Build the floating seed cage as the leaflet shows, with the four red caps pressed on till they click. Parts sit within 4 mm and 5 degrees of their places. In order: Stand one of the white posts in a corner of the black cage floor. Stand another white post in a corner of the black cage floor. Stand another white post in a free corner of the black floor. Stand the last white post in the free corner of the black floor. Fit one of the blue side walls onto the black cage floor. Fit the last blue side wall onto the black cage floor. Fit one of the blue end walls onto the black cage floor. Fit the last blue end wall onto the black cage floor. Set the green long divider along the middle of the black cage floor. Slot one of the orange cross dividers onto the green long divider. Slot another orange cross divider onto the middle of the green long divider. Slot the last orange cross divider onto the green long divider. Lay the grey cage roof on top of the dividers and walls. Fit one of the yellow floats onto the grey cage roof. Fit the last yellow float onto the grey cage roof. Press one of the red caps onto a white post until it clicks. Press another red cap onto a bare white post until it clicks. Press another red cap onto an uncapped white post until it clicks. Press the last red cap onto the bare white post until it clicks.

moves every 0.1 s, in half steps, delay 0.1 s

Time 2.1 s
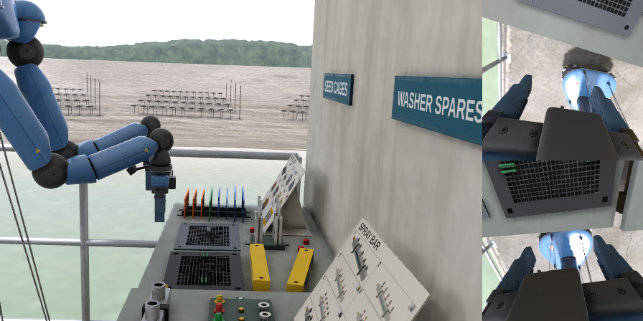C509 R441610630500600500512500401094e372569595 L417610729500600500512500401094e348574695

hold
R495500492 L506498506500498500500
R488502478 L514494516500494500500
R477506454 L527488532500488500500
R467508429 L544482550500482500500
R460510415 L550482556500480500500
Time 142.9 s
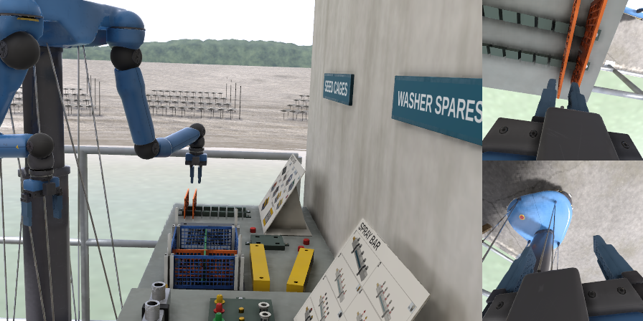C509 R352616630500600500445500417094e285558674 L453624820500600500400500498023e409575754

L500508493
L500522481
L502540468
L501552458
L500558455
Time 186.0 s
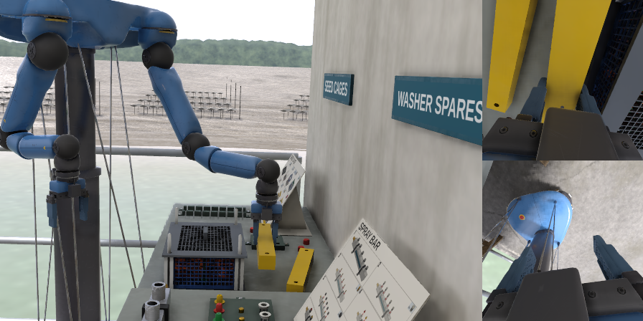C509 R372616628500600500437500422094e310558678 L523629639500600500400500501048e463563691

L479454522500496500500
L486478515502496501500
L494492506
hold
hold
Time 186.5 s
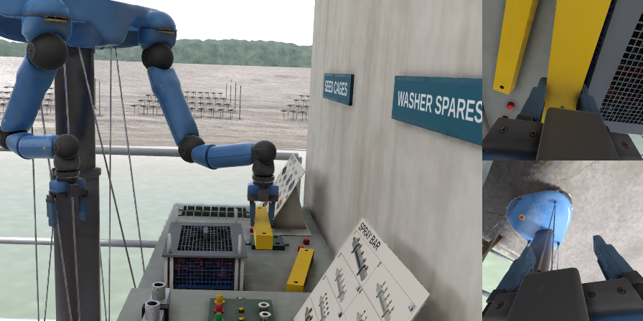C509 R372616628500600500437500422094e310558678 L519617642500600500400500499048e459566694

hold
B500500501
B496499511
B491497526
B488496537
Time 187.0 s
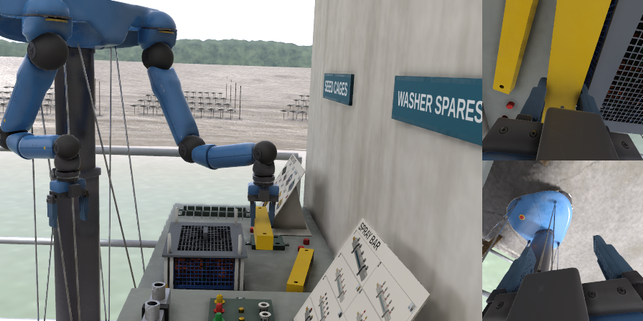C509 R373616628500600500438500422094e310558678 L520618644500600501400500498048e459566695

B490496533
B494498518
hold
hold
hold
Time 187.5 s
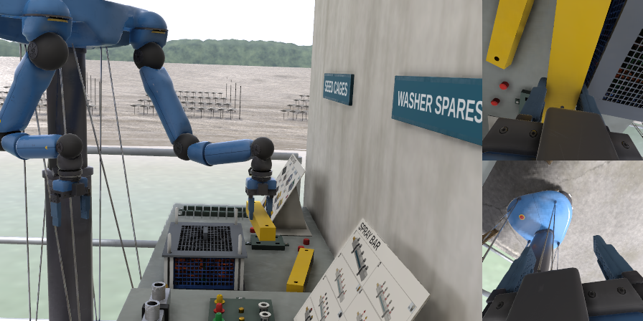C509 R373616630500600500445500416094e307558674 L519617660500600500401500489048e454566705

hold
hold
hold
hold
hold
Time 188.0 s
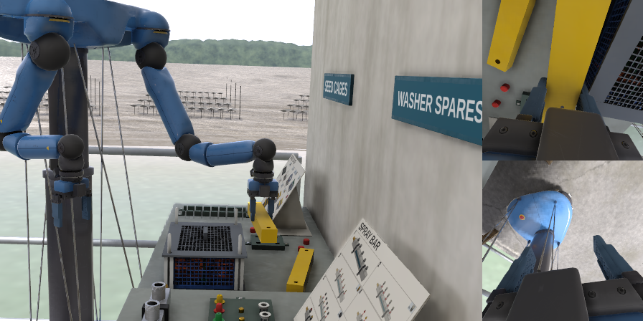C509 R375616630500600500445500417094e308558674 L520618659500600500401500489048e455566704

hold
L496490491500502500500
L489474481500504500500
L479454465500506500500
L467440451500506500500
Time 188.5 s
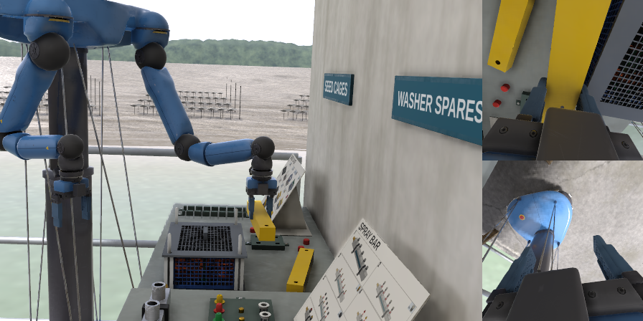C509 R375616630500600500445500417094e307558674 L518615657500600500400500490048e454566703

L454446438500506500500
L443462433
L443484440502502501500
L452498453
L467502470499502502500
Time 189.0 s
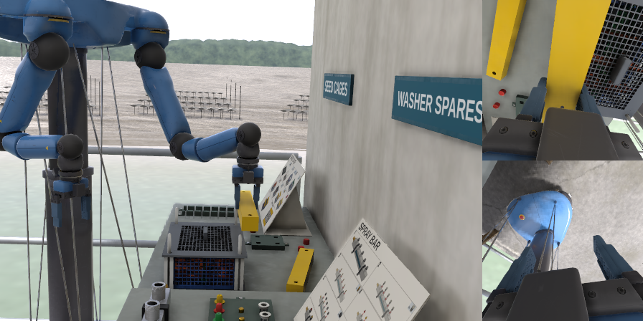C509 R374616630500600500445500417094e307558674 L506604641500600501400500495048e451564696

L484502485
L493502496
L498500499
hold
hold
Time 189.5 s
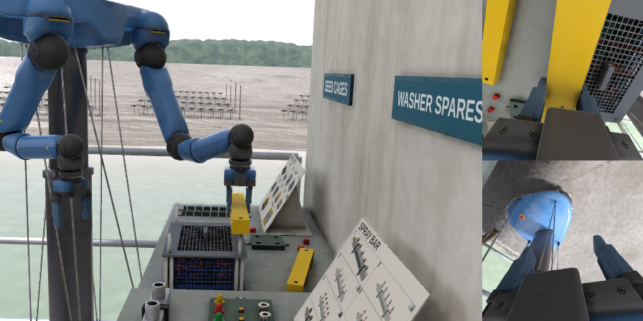C509 R374616630500600500445500417094e308558674 L501605636500600500400500495048e449564694

L500500500
L500506500
L500510500
L500510500
L499510502
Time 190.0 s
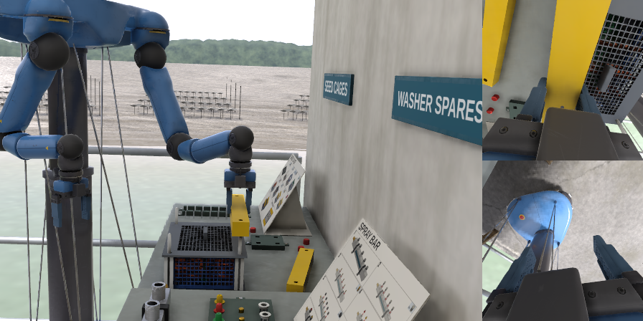C509 R374616630500600500445500417094e307558674 L501606636500600501400500495048e449564694

L499510502
L500506500
L500502500
hold
hold
L500514500
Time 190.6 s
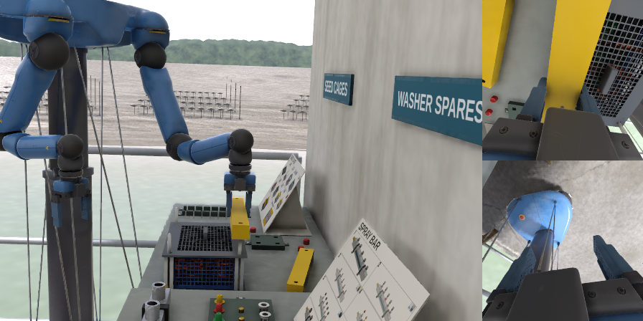C509 R374616630500600500445500417094e307558674 L501608636500600501400500495048e449565695

L500532500
L499546502
L500550500
L500538500
L500520500
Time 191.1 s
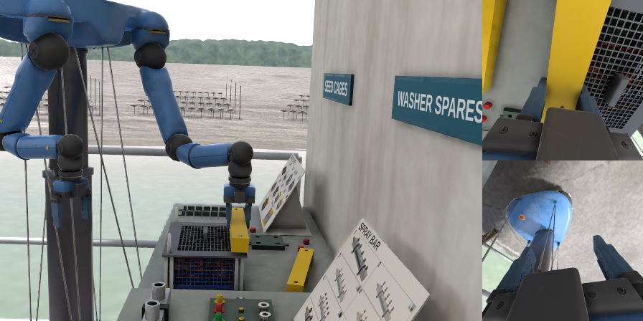C509 R374616630500600500445500417094e307558674 L501619636499600501400499495048e448565695

L500508500
hold
hold
hold
L500498500502500501513
hold
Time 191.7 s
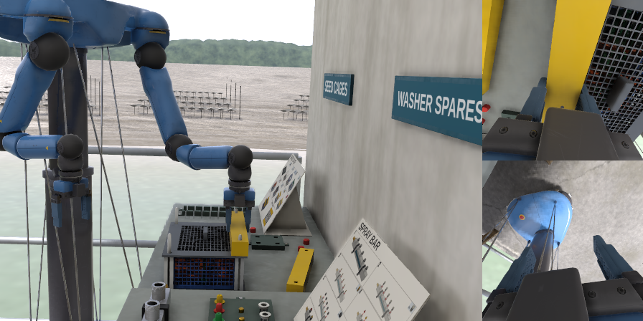C509 R374616630500600500445500417094e307558674 L501621636500600500400500495048e448566696

hold
hold
hold
hold
hold
hold
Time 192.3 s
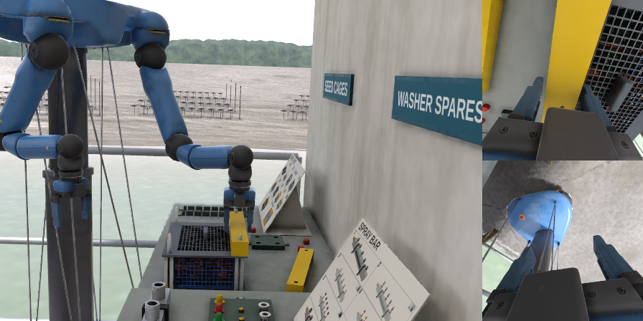C509 R374616630500600500445500417094e307558674 L501621636499600501400499495061e448565695

L500484500
L500468500
L502454501
L503448507
L514452530
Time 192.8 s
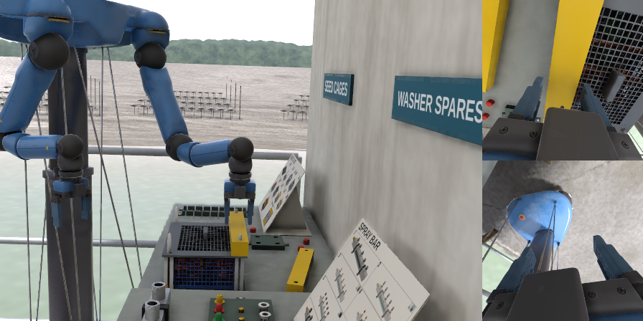C509 R374616630500600500445500417094e307558674 L501613636499600501400500495061e448565695

L527464558500500500500
L539482580
L546496591
L549506598
L550510596500500500507
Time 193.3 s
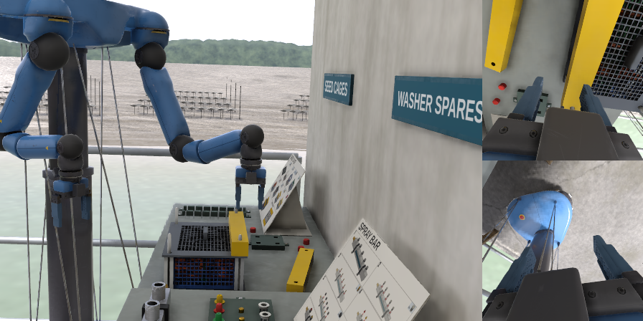C509 R374616630500600500445500417094e308558674 L511607655499600500400499495061e450567702

L547514594
L547516594501498498500
L547518594
L548518595
L548518595
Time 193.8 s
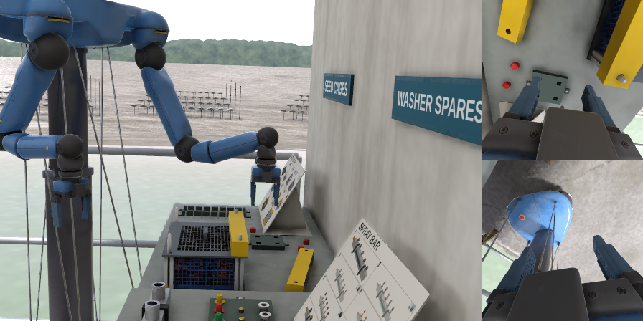C509 R374616630500600500445500417094e308558674 L524611682500600500400500495068e453569713

L548520595
L550520593
L546520591500498500500
L541516581
L533514566
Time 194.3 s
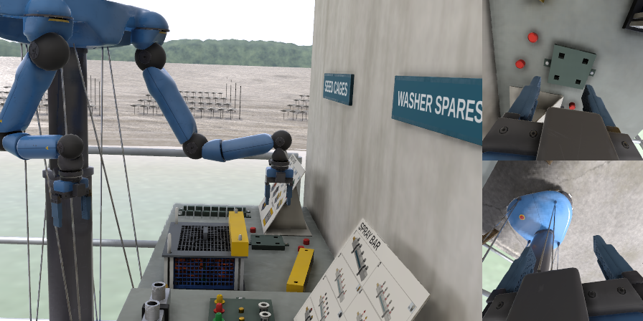C509 R374616630500600500445500417094e308558674 L538617708499600500400499494068e460568722

L522508543501500498500
L512504522
L505500508
hold
hold
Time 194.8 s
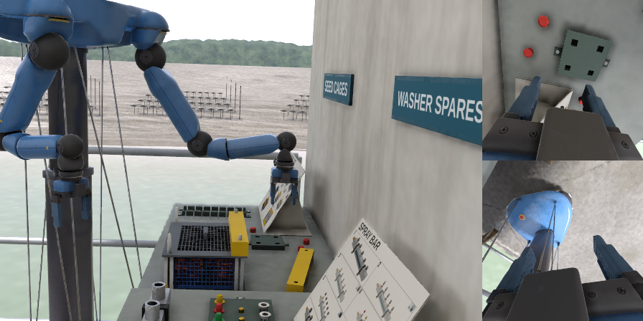C509 R374616630500600500445500417094e307558674 L542618716500600500400500494068e463566726

hold
hold
B504498493
B512494482
B520489470
B527485460
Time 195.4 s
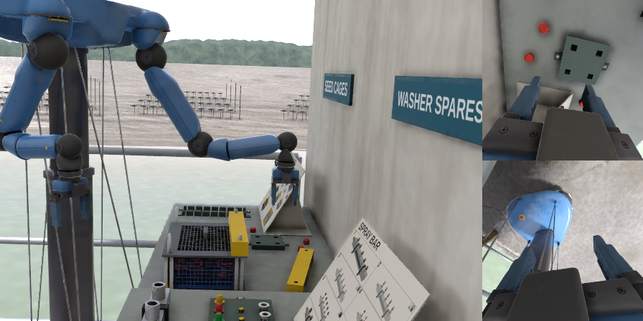C509 R373616629500600499443500418094e308558673 L544618711500600500400500496068e465566721

B531483453
B534482449
B533482450
B530483453
B525486460
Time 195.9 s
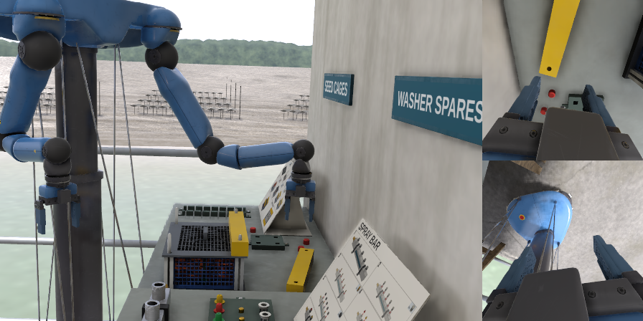C509 R370616610500600500429500429094e313558667 L552619660500600501401500514068e476566686

B519489469
B512493481
B504498493
hold
hold
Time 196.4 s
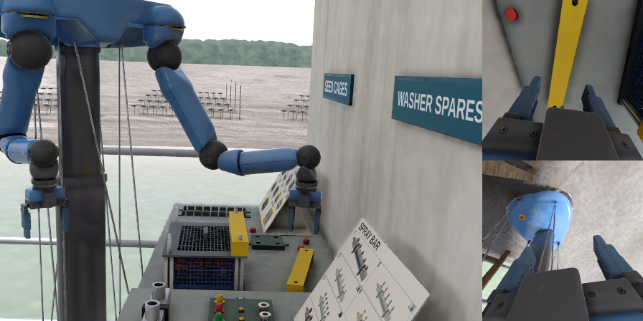C509 R366616600500600500423500437094e315558663 L552618632500600501403500524068e479566666

hold
hold
hold
hold
hold
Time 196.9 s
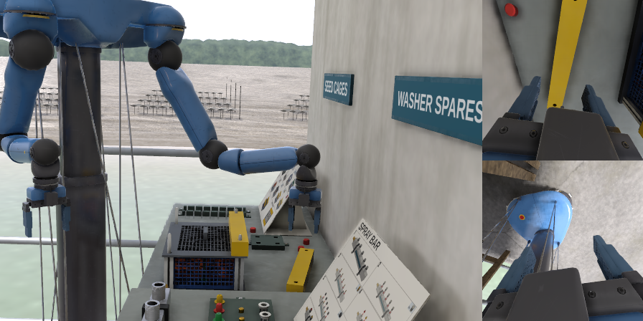C509 R366616602500600500423500437094e315558664 L552618635500600500403500524068e479566667

hold
hold
L501512503
L499528502
L501552503
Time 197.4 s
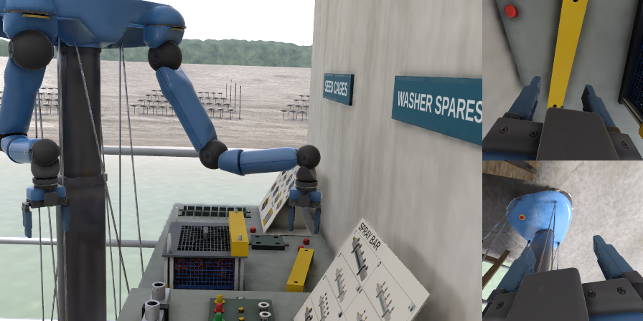C509 R366616602500600500423500437094e315558664 L552619634500600500403500524068e479566667

L502572504
L501584506
L501588506
L501584506
L501574503
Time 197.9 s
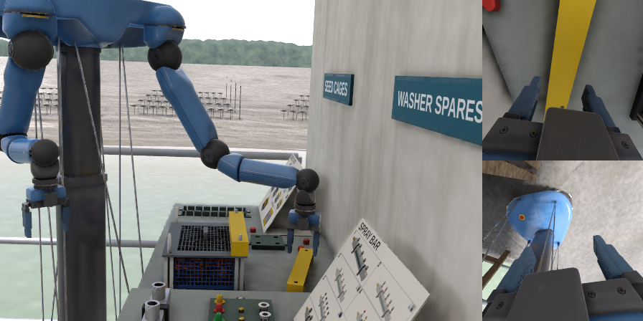C509 R366616602500600500423500437094e315558664 L552640635500600501403499524068e481565667

L500562500
L500548500
L500530500
L500516500
hold
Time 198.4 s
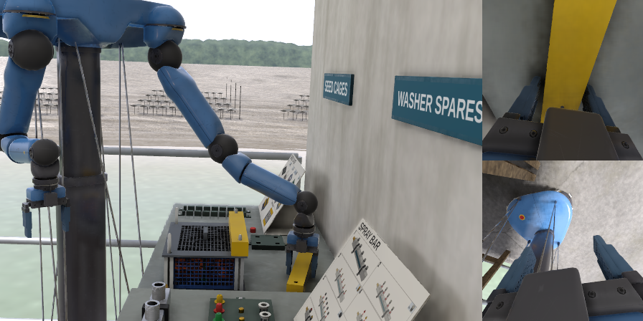C509 R366616602500600500423500437094e315558664 L552655636500600500403500524068e487560664

hold
hold
hold
L500502500500500500475
L500500500
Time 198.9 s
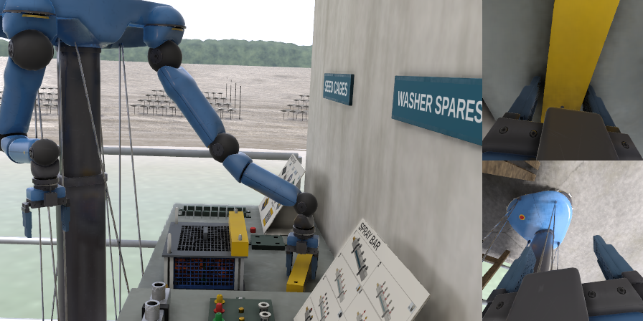C509 R366616602500600500423500437094e315558664 L552656636500600500403500524068e488560664

L500486500
L500472500
L500452500
L498436499
L498442499
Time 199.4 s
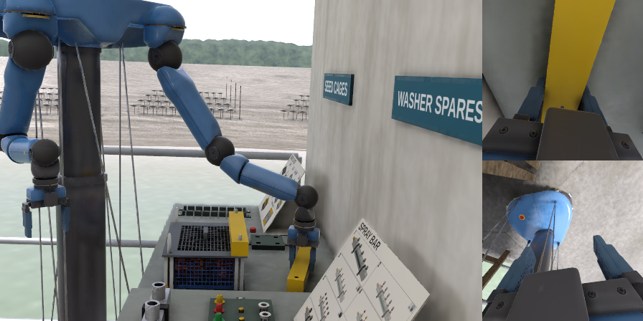C509 R366616602500600500423500437094e315558664 L553648636500600500403500524052e484563665

L500462500
L500482500
hold
hold
hold
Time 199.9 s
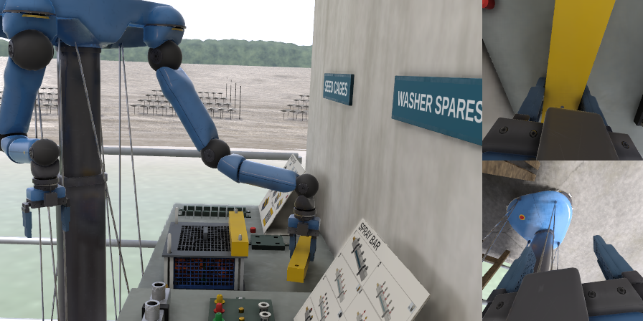C509 R366616602500600500423500437094e315558664 L552641636500600500403500524052e481565667

L490484496
L479466492
L463444484
L449426477
L441418470500502500500
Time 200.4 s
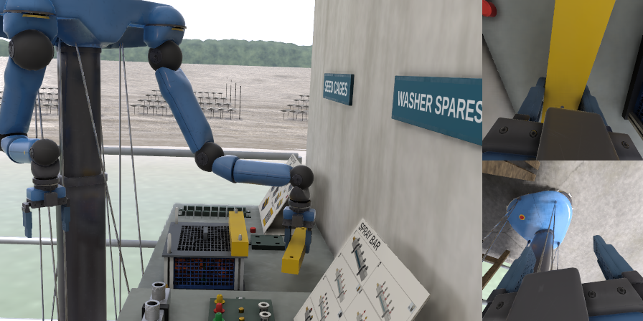C509 R366616602500600500423500437094e315558664 L546632633500600500403500524052e476568668

L438418463
L436426452
L435434442501502503500
L433448434
L431460425499502502500
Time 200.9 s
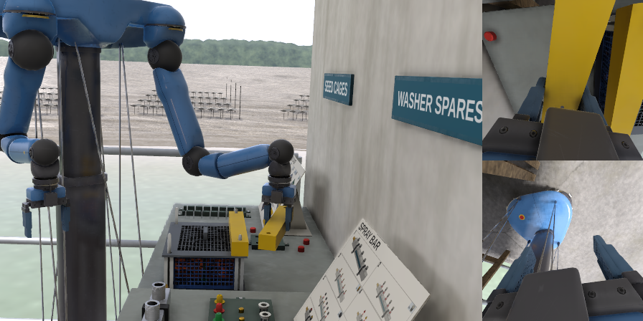C509 R366616602500600500423500437094e315558663 L529612620500600500403500525052e466572666

L429472421500504500500
L427480420
L424488423
L419492427
L414498433499498502500
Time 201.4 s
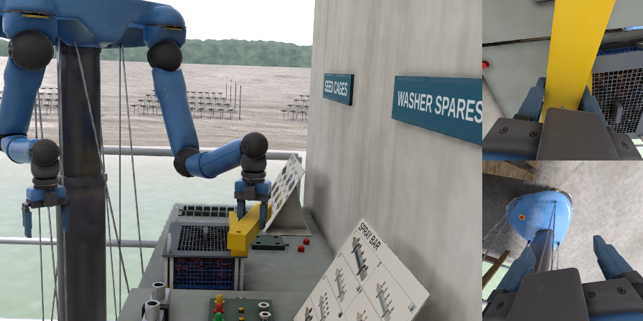C509 R366616602500600500423500437094e315558663 L508606599501600501404500527052e460571658

L410500440
L404502446499498502500
L402502449
L403502452500498500500
L401502454
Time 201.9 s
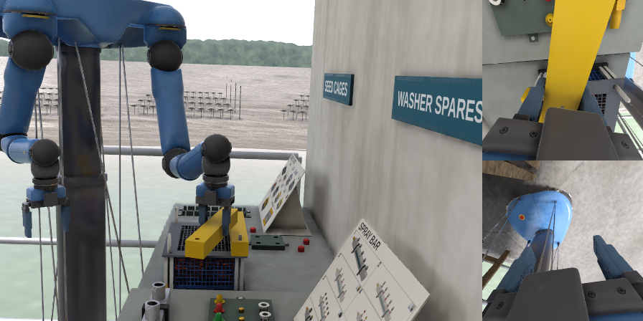C509 R366616602500600500423500437094e315558663 L482607584500600501403500525052e452572653

L400500455
L404498457
L415494462
L430492469
L455494481
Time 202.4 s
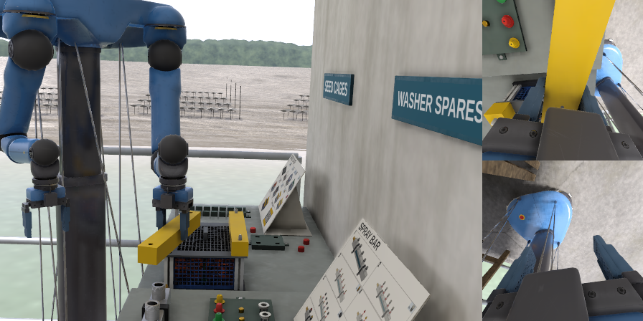C509 R366616602500600500423500437094e315558663 L456606572501600501403500525052e443570648

L479498492
L493498496
hold
hold
hold
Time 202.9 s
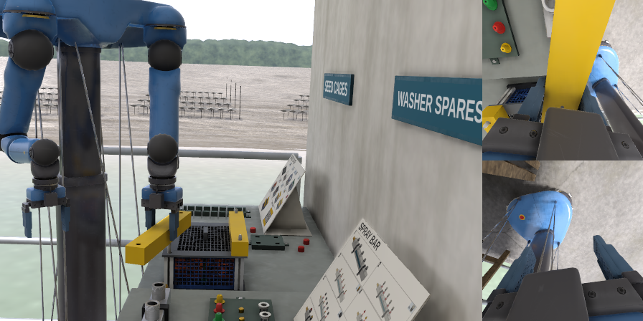C509 R366616602500600500423500437094e315558664 L452606570500600501403500525052e441570646

hold
B497503502
B493508507
B487514512
B481519516
B476525520
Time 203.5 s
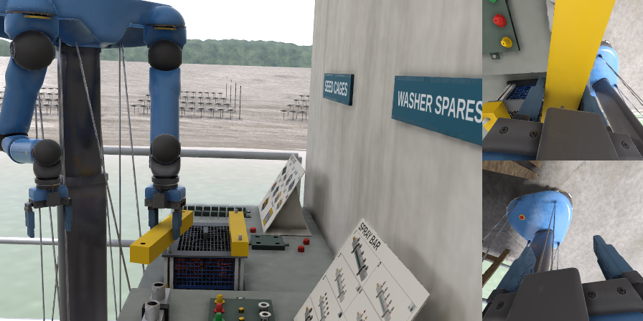C509 R367617605500600501424500435094e316558667 L454606575500600501403500523052e442570651

B473529524
B470531527
B467533529
B466535530
B465536531
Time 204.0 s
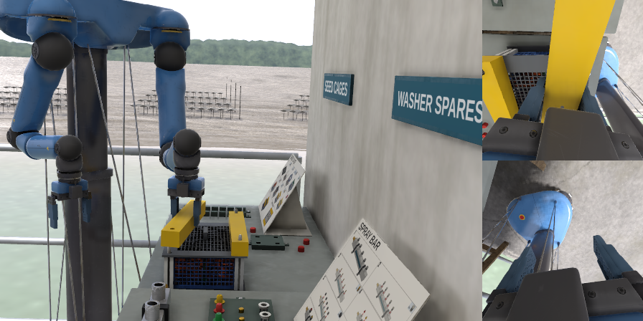C509 R376616627500600500430500428094e318558683 L465606606500600501401500513052e446570680

B465535531
B466534530
B469532527
B472529525
B475526522
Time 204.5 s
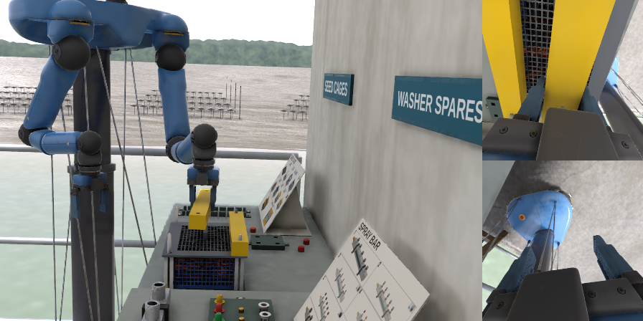C509 R383616654500600500439500421094e319558702 L473606643500600500400500502052e446570714

B479522519
B484517514
B489511510
B495505505
hold
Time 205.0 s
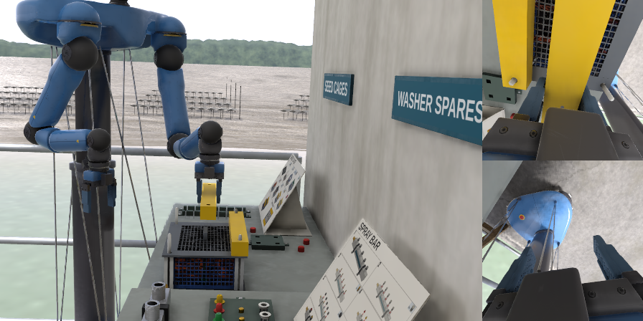C509 R385616670500600500444500417094e318558713 L476606665500600500400500495052e444570733

hold
hold
hold
hold
L498496503 B500500500
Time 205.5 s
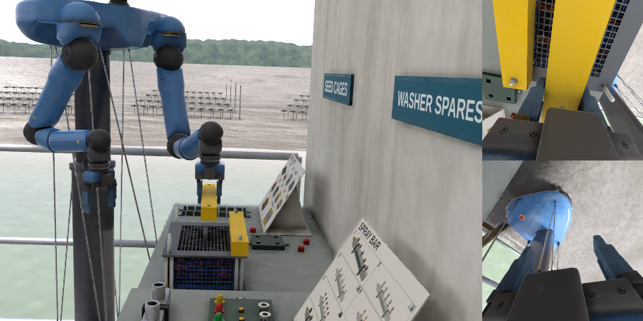C509 R385616668500600500445500417094e318558713 L477606663500600501400500495052e444570733

L488498490
L476500470
L457502444
L440502426
L430500420
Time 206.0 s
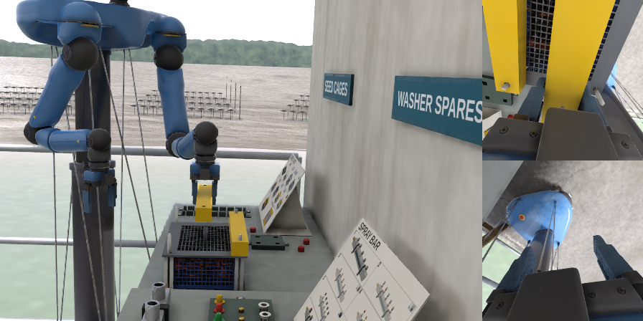C509 R385616669500600500445500417094e318558713 L471606658500600501400500495052e443568729

L430500420
L438502427
L447502438
L466502460
L482502479
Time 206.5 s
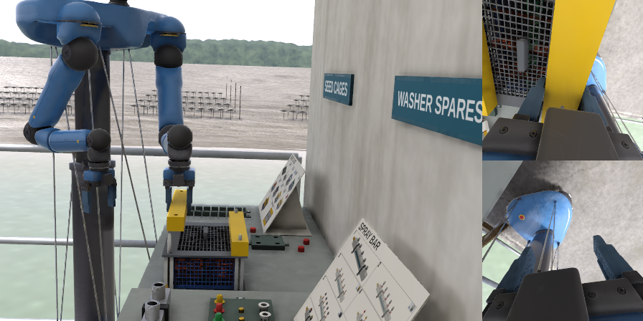C509 R385616669500600500445500417094e318558713 L453607637500600501400500495052e438559714

L493500493
hold
hold
hold
L500500500
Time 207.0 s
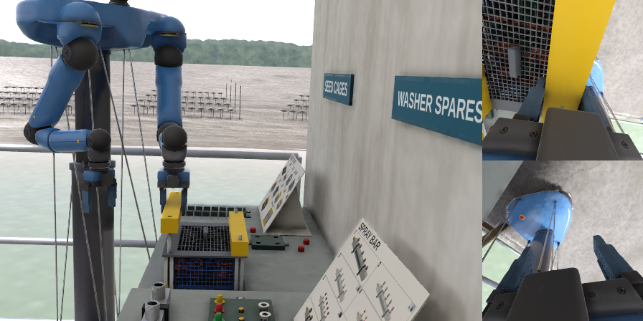C509 R385616669500600500445500417094e318558713 L451607634500600501400500495052e437558712

L500504500
L500508500
L500510500
L500510500
L500510500
